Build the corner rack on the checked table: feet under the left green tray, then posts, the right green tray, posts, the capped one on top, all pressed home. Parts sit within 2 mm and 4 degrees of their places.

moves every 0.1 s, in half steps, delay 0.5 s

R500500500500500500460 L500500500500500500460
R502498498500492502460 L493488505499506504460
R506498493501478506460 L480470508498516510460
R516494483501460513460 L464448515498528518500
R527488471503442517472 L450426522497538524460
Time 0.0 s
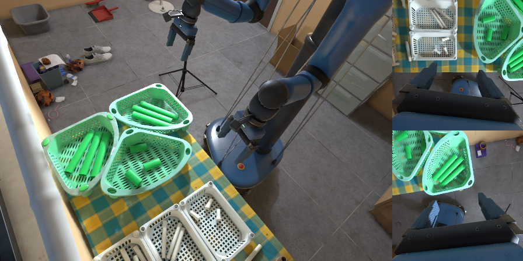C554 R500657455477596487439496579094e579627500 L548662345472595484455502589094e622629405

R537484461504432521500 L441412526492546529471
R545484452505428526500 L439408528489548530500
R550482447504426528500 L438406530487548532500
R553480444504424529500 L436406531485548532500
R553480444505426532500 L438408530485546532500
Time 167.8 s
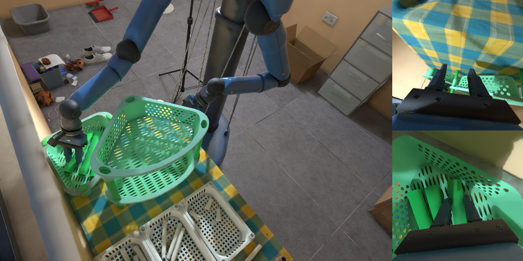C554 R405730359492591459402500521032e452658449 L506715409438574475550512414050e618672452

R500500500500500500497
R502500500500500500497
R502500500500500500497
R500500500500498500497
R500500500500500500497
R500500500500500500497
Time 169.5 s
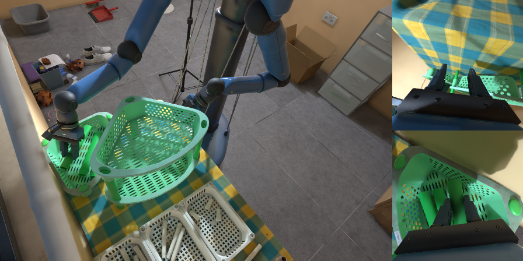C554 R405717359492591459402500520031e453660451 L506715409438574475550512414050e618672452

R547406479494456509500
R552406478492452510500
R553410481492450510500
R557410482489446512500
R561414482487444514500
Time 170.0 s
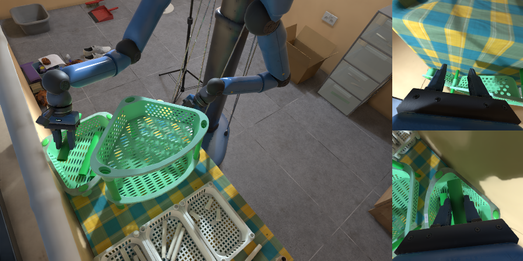C554 R412689353499589454400495493031e453656447 L506715409438574475550512414050e618672452

R563414485485444515500
R568416486482440517500
R572418489480436516500
R573420491478434518500
R577424492475434519500
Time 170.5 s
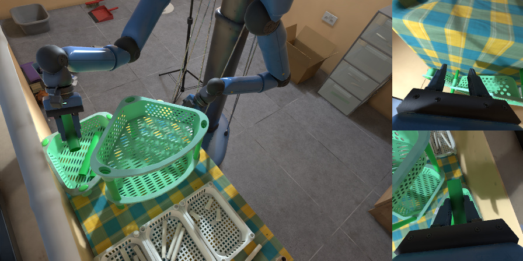C554 R427664347512586450415483450031e453649440 L506715409438574475550512414050e618672452

R581430495471430520500
R584432498467426522500
R586438500464426523500
R585446504462428523500
R584456508459428520500
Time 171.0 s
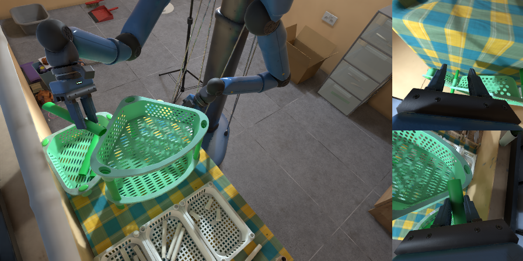C554 R446641344529580447461459417031e455641434 L506715409438574475550512414050e618672452

R584464510457428519500
R581472511455432519500
R583478516451432518500
R580488519449432518500
R579496521448434515500
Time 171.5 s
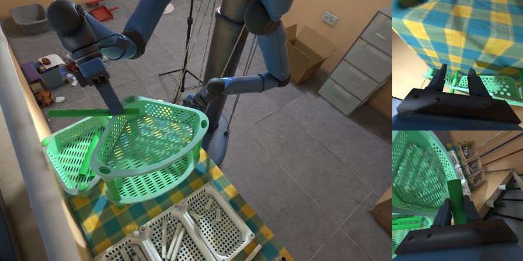C554 R469623344549572450529433432031e460635429 L506715409438574475550512414050e618672452

R575504522446436513500
R575512524444436513500
R572520528443438510500
R571526530439438507500
R569534531438440505500
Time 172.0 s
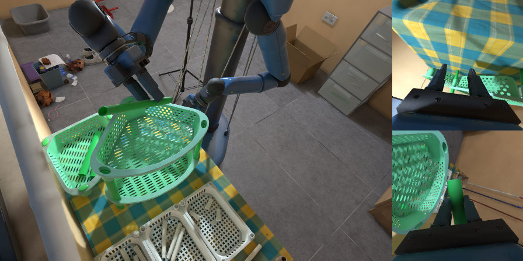C554 R492616347567562459567426500031e467635427 L506715409438574475550512414050e618672452

R565544532438444503500
R559554531442448502500
R549560527449456499500
R529554516469474500500
R509542508488490499500
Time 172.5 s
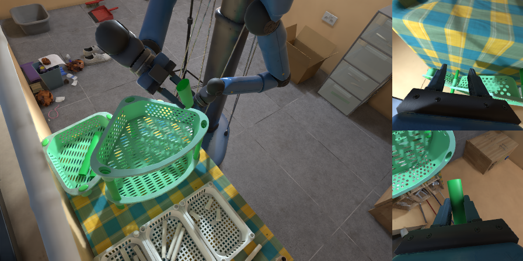C554 R513620354582551474551455573031e475643429 L506715409438574475550512414050e618672452

R500522502496498499497
R500508500500500500497
R500500500500500502497
R500498500500500502497
R500498500500500500497
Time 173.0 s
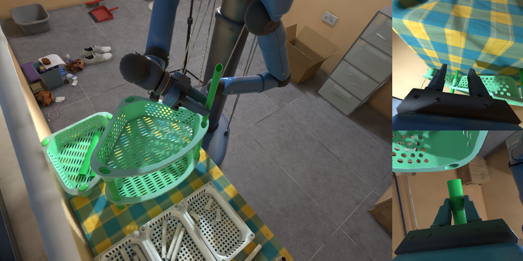C554 R527635362590543489514498599031e481653435 L507715409438574475550512414050e618672452

R500500500500500500497
R500500500500500500497
R500500500500500500497
R500498500500500500497
R500498500500500500497
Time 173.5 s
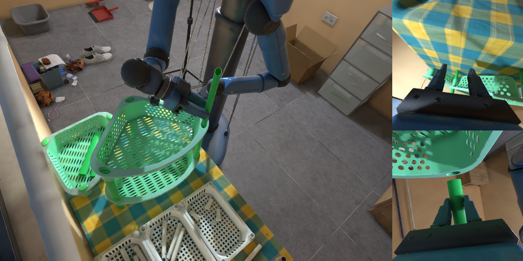C554 R527638362590543489512500599031e482655436 L506715409438574475550512414050e618672452

R500500502500500500497
R500500502500500500497
R500500500500500500497
R500504500500494498497
R500510502501488496497
R500512502500488498500
R500512502500488498500
R500508502500492498500
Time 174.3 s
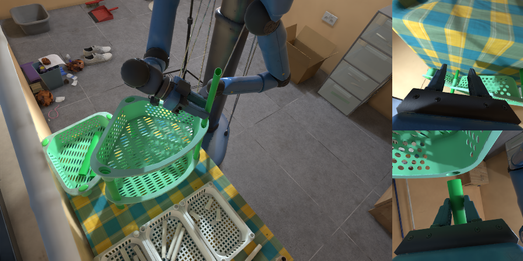C554 R527638362590543489512500599031e482655436 L506715409438574475550512414050e618672452

hold
R500498502500500500497
R500498502500500500497
R500500500500500500497
R500500500500500500497
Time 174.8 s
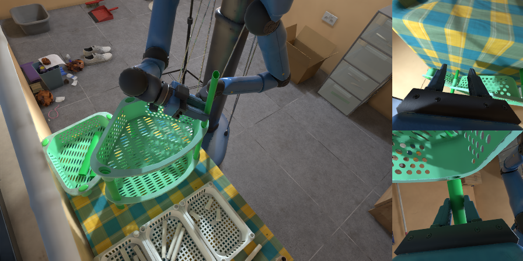C554 R527641362591541498502499600031e481653434 L506715409438574475550512414050e618672452

R500500500500500500497
R500500498500500502497
R500502498500500502497
R502500500500498500497
hold
R500500500500500500497
R500500500500500500497
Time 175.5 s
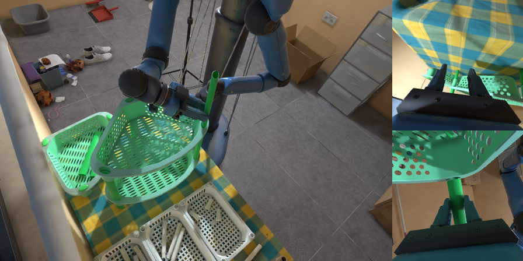C554 R527641362591541498502499600031e481653434 L506715409438574475550512414050e618672452

R500500500500500500497
R500498500500500500497
R500498502500500500497
R500500502500500500497
R500504502500502500497
R500506500500502500497
R500506500500500500497
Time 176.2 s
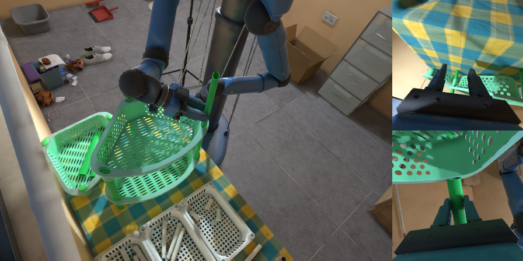C554 R527641362591541499501499600031e481652434 L506715409438574475550512414050e618672452

R500508500500500500497
R500506500500500500497
R500500500500500500497
R500498500500500500497
R500500502500500500497
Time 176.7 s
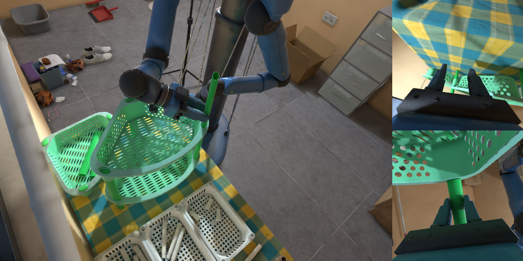C554 R527642362591541498502499600031e481653435 L506715409438574475550512414050e618672452

R500502502500500500497
R500506500500500500497
R500512500500500500497
R500518500
R500516500
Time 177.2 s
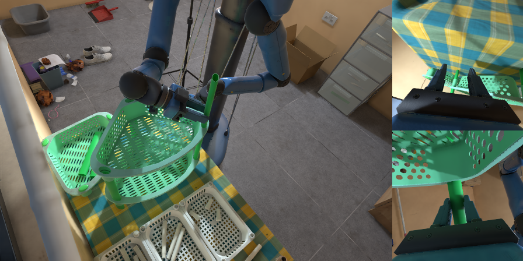C554 R527643362591541499502499600031e481653435 L506715409438574475550512414050e618672452

R500508500
R500502500500500500497
R500498500500500500497
R500496500500500500497
R500496500500500500497
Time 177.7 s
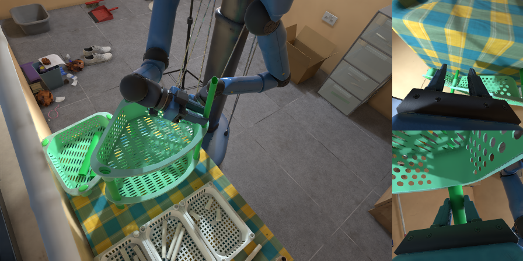C554 R527646362591541499502499600031e481654436 L506715409438574475550512414050e618672452

R500498500500500500497
R500498500500500500497
R500498500500500500497
R500500502500500500497
R500500502500500500497
R500500500500500500497
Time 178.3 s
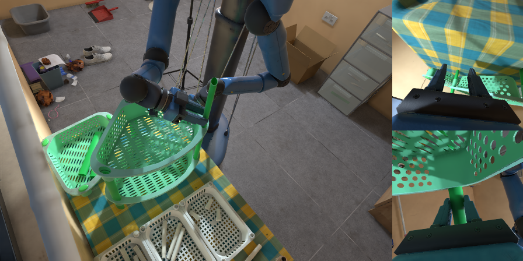C554 R527646362591541499502499600031e481654436 L506715409438574475550512414050e618672452

R500498500500500500497
R500500500500500500497
R500500500500500500497
R500500500500500500497
R500498500500500500497
R500498500500500500497
R500500500500500500497
R500500502500500500497
R500500502500500500497
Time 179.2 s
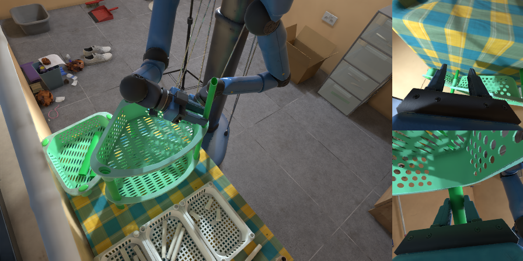C554 R527646362591541499502499600031e481654436 L506715409438574475550512414050e618672452

R500500502500500500497
R500500500500500500497
R500500500500500500497
R500500500500500500497
R500500500500500500497
R500498500500500500519
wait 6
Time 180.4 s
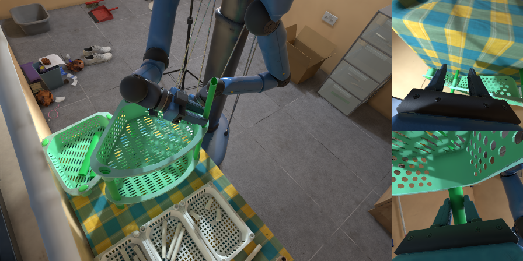C554 R527646362591541499502499600031e481654436 L506715409438574475550512414050e618672452

hold
R491482502500500500497
R479460502
R465440499508506502500
R455430499520516500500
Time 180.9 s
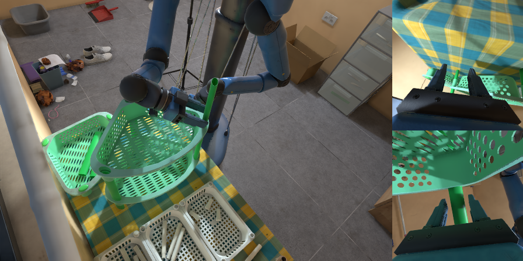C554 R527646362591541499502499600050e481654436 L506715409438574475550512414050e618672452

R444436496539536500500
R434450492557552500497
R426462490564558497500
R419468489567560494497
R415476488565562491500
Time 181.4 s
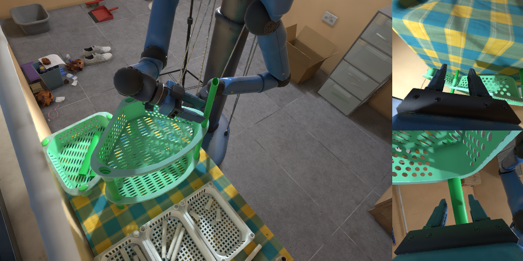C554 R523638362591542498504497600050e479651434 L506715409438574475550512414050e618672452

R414484490564562489497
R412492489562564487500
R410498491559566484500
R412504491557566482500
R414512492555568481500
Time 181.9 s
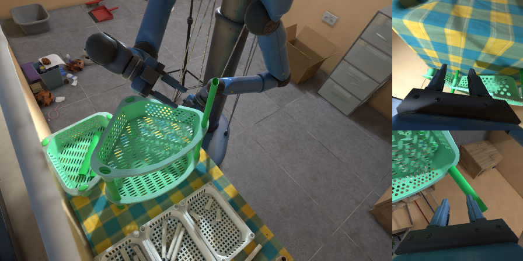C554 R504625360586546478546449573041e469648433 L506715410438574475550512414050e618672452

R414522492554568479500
R415532494550570476500
R417542497547572473500
R419550497545574473500
R423560498541574472500
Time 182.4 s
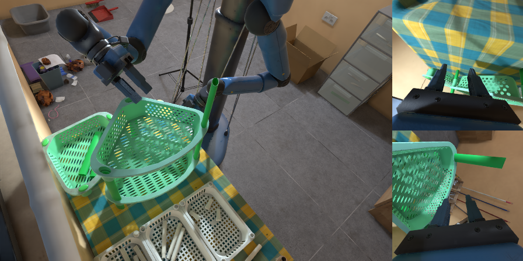C554 R479623357573554458559419497038e459646435 L506715410438574475550512414050e618672452

R426570501537574469500
R430580501535576469500
R432588504531574470500
R440596506525572471500
R446600505522570472500
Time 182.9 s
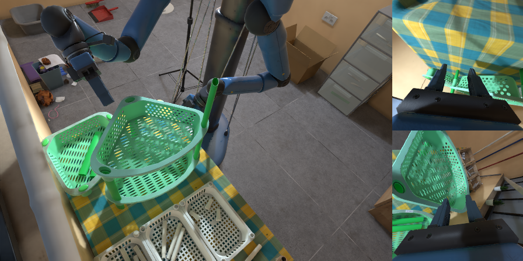C554 R455633356552564443513428432038e453649441 L506715409438574475550512414050e618672452

R452600506518566473500
R458602507514562474500
R461604508511560476500
R465604509509558477500
R469606510507556479500
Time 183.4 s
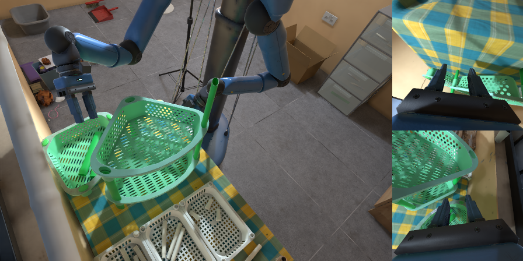C554 R436656356529571435442459429038e454660450 L506715409438574475550512414050e618672452

R472604508504552480500
R474602507503544484500
R478594506501534488500
R487574503499518494500
R493550503500506498500
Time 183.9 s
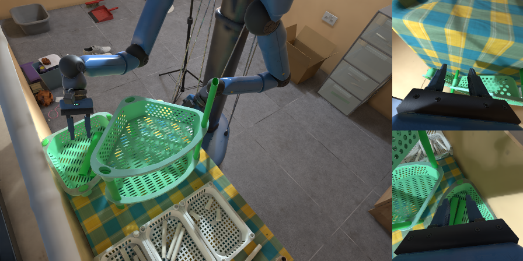C554 R424685358508575435405486473038e459670460 L506715409438574475550512414050e618672452

R498526502
hold
hold
hold
hold
